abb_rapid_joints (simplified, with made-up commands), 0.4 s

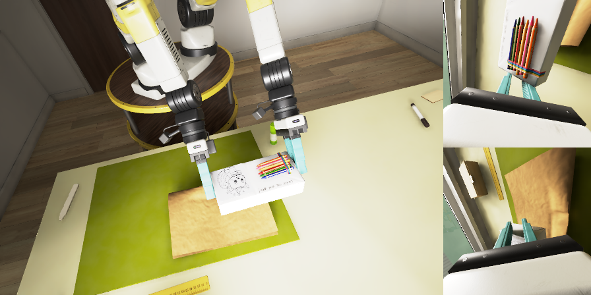R joints 30 29 2 134 30 -34 69, 531 -447 112, 49 -46 -74, -54 51 -67, 26. L joints -28 56 3 90 -41 -2 -66, 705 -266 111, 48 -46 -75, -53 52 -67, 27. Camera 820 -700 663, -46 53 -72, 83 54 -13
T_ROB_R: MoveAbsJ [29.9,29.5,1.9,133.7,30.3,-33.9,69.0], v10, fine, tool0;
T_ROB_R: g_MoveTo 26.0;
T_ROB_L: MoveAbsJ [-28.3,55.6,3.0,89.8,-41.5,-1.8,-65.7], v10, fine, tool0;
T_ROB_L: g_MoveTo 26.9;

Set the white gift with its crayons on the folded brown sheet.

T_ROB_R: MoveAbsJ [41.9,28.5,3.0,135.7,16.1,-34.0,74.6], v200, fine, tool0;
T_ROB_R: g_MoveTo 25.8;
T_ROB_L: MoveAbsJ [-41.8,56.7,-5.6,91.5,-35.3,-5.4,-61.3], v300, fine, tool0;
T_ROB_L: g_MoveTo 26.8;
